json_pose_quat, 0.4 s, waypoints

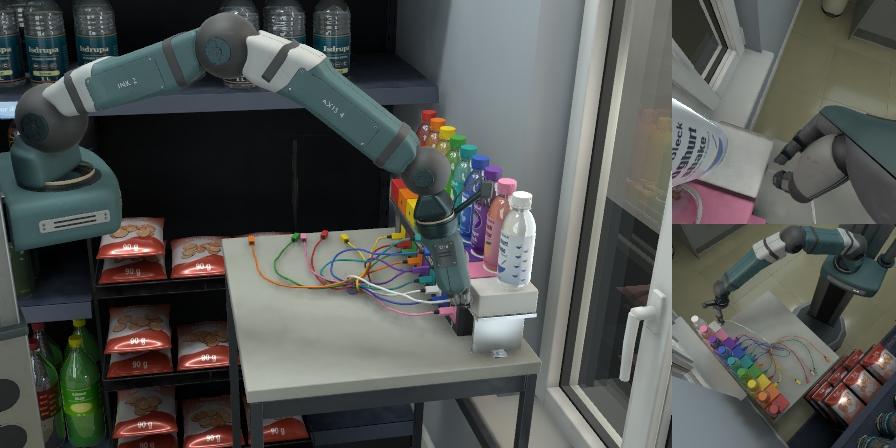R 604 -437 115, 54 33 -78, -39 -72 -58, 0, tips 8 39 122, 16 59 126, 7 45 63. Base. Camera -174 -1384 752, 45 80 -39, 87 -48 1
{"arm": {"position": [0.604, -0.437, 0.115], "rotation": [0.251, -0.900, 0.279, -0.221], "gripper": 0.000, "thumb": [0.008, 0.039, 0.122], "index": [0.016, 0.059, 0.126], "middle": [0.007, 0.045, 0.063]}, "base": [0.000, 0.000, 0.000]}

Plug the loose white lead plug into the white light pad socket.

{"arm": {"position": [0.615, -0.435, 0.116], "rotation": [0.254, -0.896, 0.293, -0.218], "thumb": [0.019, 0.065, 0.110], "index": [0.022, 0.027, 0.109]}, "base": [0.000, 0.000, -0.001]}
